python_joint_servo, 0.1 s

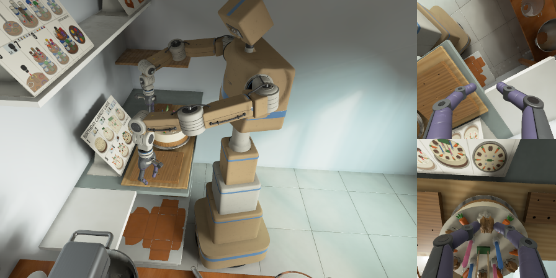R joints 86 19 -111 53 -70 10 -131, 490 -279 1009, 0 0 -100, -22 -97 0, 22, tips 0 -19 146, 0 20 147. L joints 82 14 -97 43 -78 1 -13, 501 258 1020, 1 0 -100, 66 75 0, 34, tips 0 26 146, 0 -26 147. Torso joints 695. Base. Camera 404 1095 1893, -15 -77 -62, -98 17 3
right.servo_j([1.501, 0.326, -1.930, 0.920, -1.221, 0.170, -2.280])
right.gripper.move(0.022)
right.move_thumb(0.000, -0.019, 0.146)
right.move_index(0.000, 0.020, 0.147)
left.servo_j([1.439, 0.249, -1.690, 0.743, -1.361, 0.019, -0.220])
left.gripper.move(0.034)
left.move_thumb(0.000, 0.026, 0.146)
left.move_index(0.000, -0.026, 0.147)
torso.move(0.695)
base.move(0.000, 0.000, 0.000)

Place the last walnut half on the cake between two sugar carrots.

right.servo_j([1.461, 0.314, -1.933, 0.915, -1.183, 0.144, -2.265])
right.gripper.move(0.007)
right.move_thumb(0.000, -0.017, 0.145)
right.move_index(0.000, 0.017, 0.145)
left.servo_j([1.439, 0.246, -1.692, 0.736, -1.361, 0.021, -0.223])
left.move_thumb(0.000, 0.025, 0.146)
